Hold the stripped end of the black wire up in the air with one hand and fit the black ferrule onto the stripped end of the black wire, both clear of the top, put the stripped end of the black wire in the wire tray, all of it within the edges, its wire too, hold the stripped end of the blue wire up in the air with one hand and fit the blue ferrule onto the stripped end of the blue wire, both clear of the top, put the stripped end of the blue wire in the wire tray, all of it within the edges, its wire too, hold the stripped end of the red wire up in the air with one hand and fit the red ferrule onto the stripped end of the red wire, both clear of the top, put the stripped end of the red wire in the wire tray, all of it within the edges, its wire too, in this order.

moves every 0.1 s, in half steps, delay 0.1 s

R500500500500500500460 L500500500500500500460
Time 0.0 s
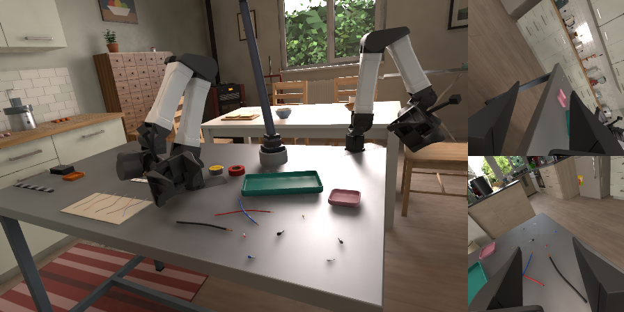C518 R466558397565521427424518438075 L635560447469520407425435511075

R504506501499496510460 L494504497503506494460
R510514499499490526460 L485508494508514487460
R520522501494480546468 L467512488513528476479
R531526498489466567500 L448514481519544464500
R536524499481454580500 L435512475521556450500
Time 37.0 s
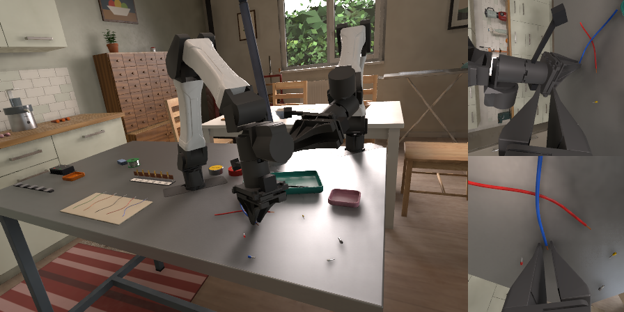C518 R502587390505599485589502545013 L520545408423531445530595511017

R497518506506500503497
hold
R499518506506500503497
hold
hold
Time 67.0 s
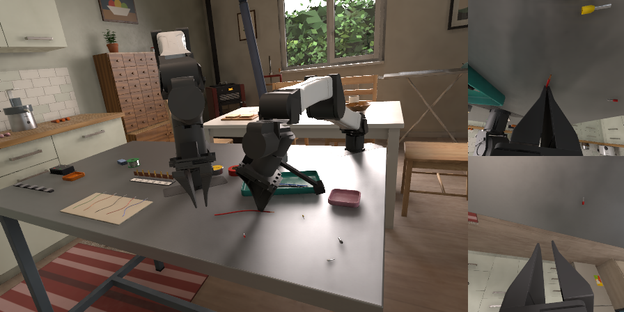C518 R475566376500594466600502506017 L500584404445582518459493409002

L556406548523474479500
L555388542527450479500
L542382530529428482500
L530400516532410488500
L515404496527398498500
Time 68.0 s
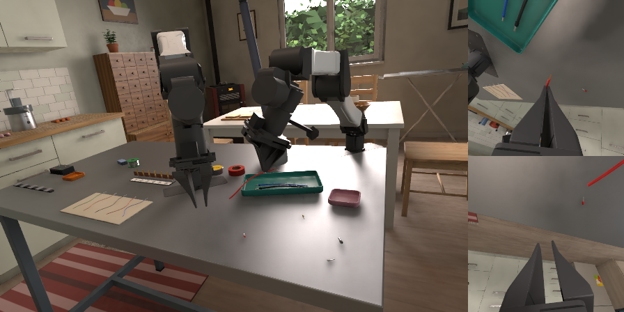C518 R475566376500594466600502506017 L508563410443582505529526408002

R536498471490518499500 L469422445515400540500
R573514467488518496500 L471422448516404545500
R609536466487514494500 L474422450518406549500
R623562468485508494500 L478420453519408553500
R617584473487502494500 L482418455521412557500
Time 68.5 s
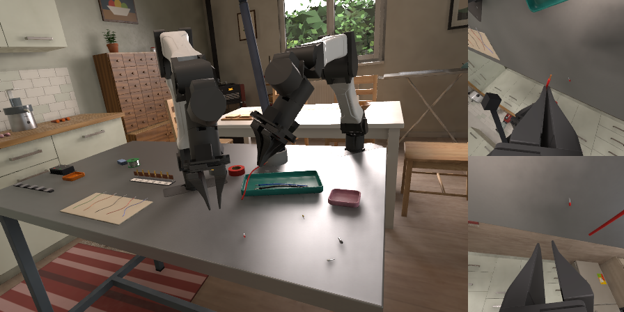C518 R484569375500594465600501503017 L505558406434573483565545438002

R576594488492500497500 L486416458522416561500
R533598509502500502500 L491414460521420565500
R504580517505500505500 L499414466521426569500
R492556517505502507500 L506414471523430572500
R494536513503502504500 L513416476522434574500
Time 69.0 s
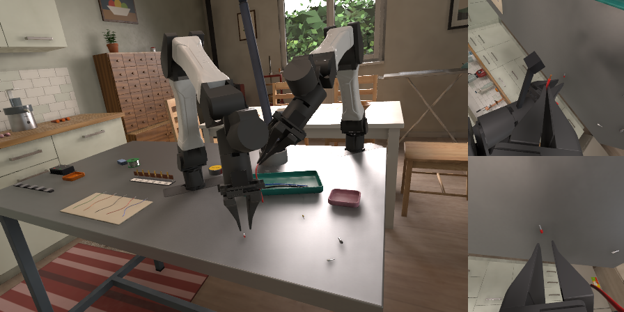C518 R496583376502594465600500506017 L505552404427558464568570478002

R497524508503502504500 L519418482520440573500
R497520506 L526424489519446569500
L531436498516454563500
L534454505512464548500
L533472507510472534500
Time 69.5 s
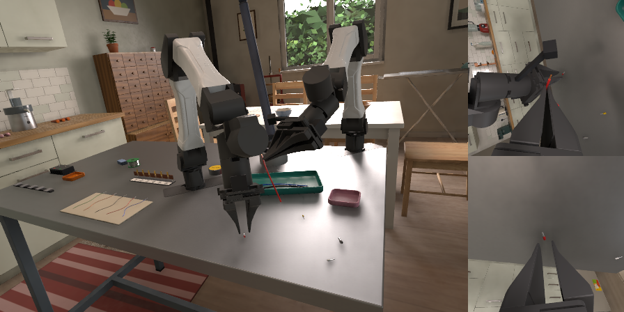C518 R495584377501594466600501506017 L509549405425543450545589509002

L529484506505482521500
L526490505501488510500
L520486501497492506500
hold
hold
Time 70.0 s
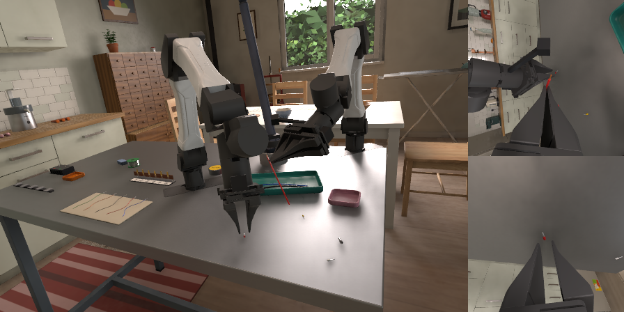C518 R495584377501594466600501506017 L512552408426541448537591518002

hold
R496518501503506504500
R492522499503508506500
R492524499505510507500
R492524499505510507500
R496522501505506505500
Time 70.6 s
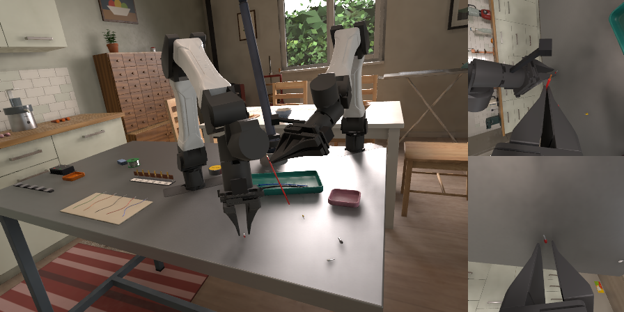C518 R495586378500595468600502504017 L513552408426541448537591518002

R497522504506502503500
R499518504506500503500
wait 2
R499518504506500503496
hold
R497518504506500503496
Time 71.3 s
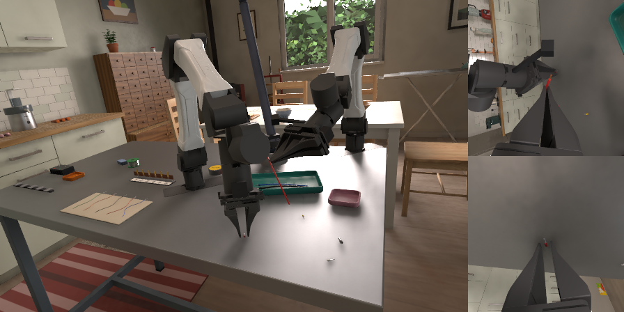C518 R495587378499595469600502504014 L513552408426541447537591518002

hold
R497518504506500503497
hold
R497518504506500503497
hold
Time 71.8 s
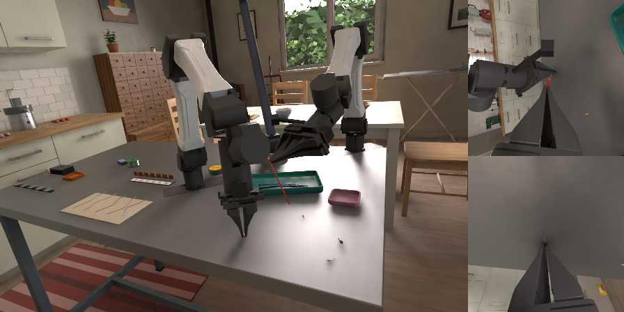C518 R495587378499595469600502504004 L513552408426541447537591518002

hold
R497518504506500503506
hold
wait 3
R496490512508502501500 L499488492495492507500
R495462522510502497500 L487500492497490510500
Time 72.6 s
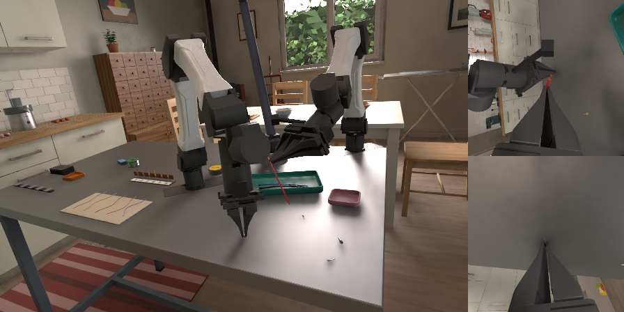C518 R495587378499595469600502504004 L513552408426541447537591518002

R499430540517500492500 L478502495496490512500
R509402556523496481500 L476504501
R517386581527496463500 L477512509
R522386608533498448500 L482520514503498504500
R523400628536500440500 L490528511506498501500
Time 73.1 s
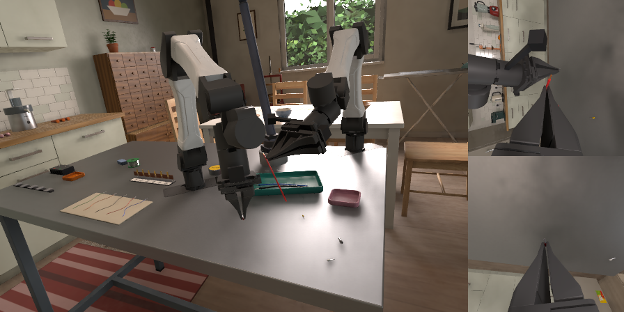C518 R495577384506597477600495504004 L509550408425536444532593516002

R526414637537502436500 L495530507506498499500
R529430641537502434500
R531440643539504435500 L497526504
R536442636537504432500
R540444624533506432500
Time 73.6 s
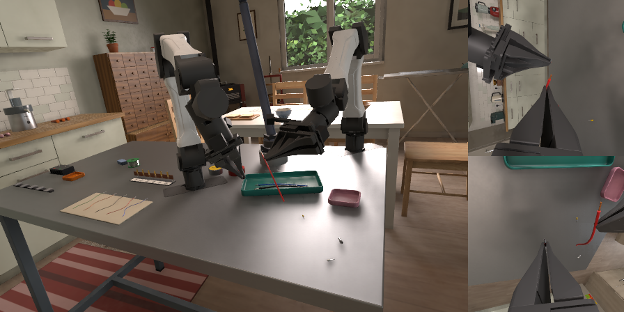C518 R498564401535593489594465501004 L509550409425536445532593517002

R544450605527506437500
R546460581520506444500
R546474551516506458500
R541490522
R534502505506504485500
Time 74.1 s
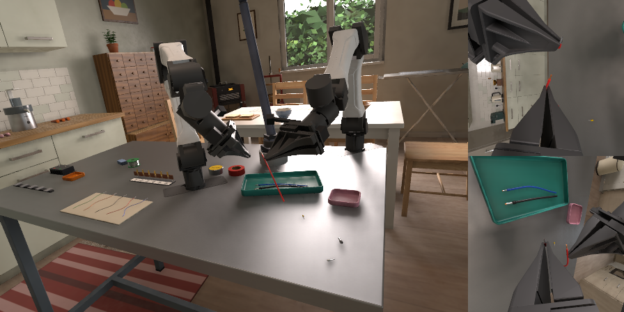C518 R503557419562578499578438493004 L509550409425536445532593517002

R524508501503502492500
R518510504503498496500
hold
hold
hold
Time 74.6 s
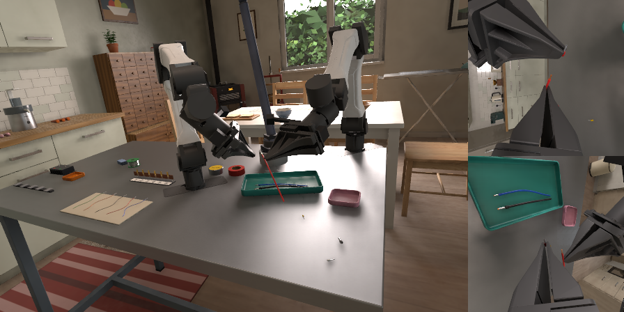C518 R506557419566575500575434492004 L509550409425536445532593517002

R515490492501504490500 L496504503504500503500
R524474483500506482500 L495486505503502506500
R531468480499506478500 L495482505503502508500
R531466480499506478500 L493482505505502509500
R531466480499506478500 L493482507
R527470481499506480500
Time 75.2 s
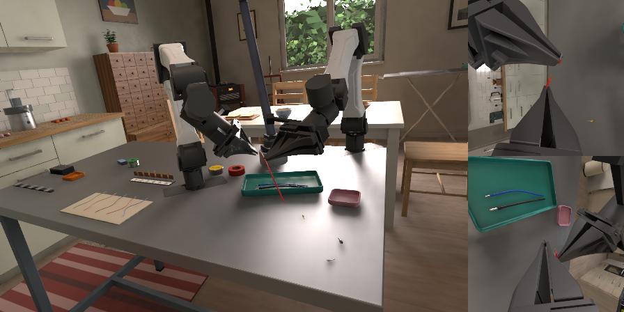C518 R508555418570572499571430490004 L509550409425536445531593518002

R518480488500504488500 L496486503
R507492495499502496500 L498486502497502504500
R502496498498500500500 L498488500
R500498498
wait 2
R497504494497502506500 L495486509496508501500
R493508491495504507500 L494486513494512501500
R495504491497504506500 L495486509494508501500
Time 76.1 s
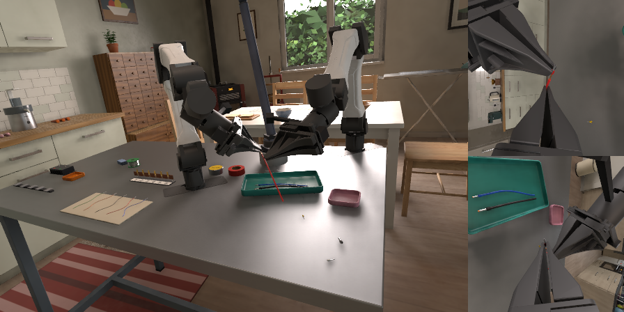C518 R510553417573568498568427488004 L509550409424536445530593519002

R499500494498502502500 L498486502496504501500
R501496496 L498486498497500504500
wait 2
R500498498496498499500 L495484509496508503500
R500498498494496499500 L491484519496516503500
L492484515496512503500
R500498498498500500500 L497486506497504504500
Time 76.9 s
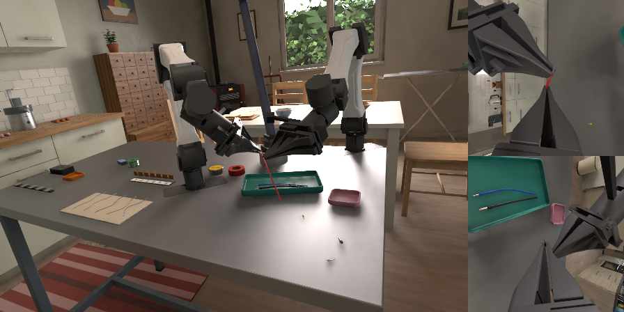C518 R510554417572569497568428489004 L509550410422535448531594518002

hold
L501488496
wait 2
R499498490502508502500 L495484507501504506500
R496498481504516503500 L490480517503508508500
R494498469501520504500 L484478528507514511500
R491500458497524506500 L481474540509518511500
R492500442489524507500 L477472553510526513500
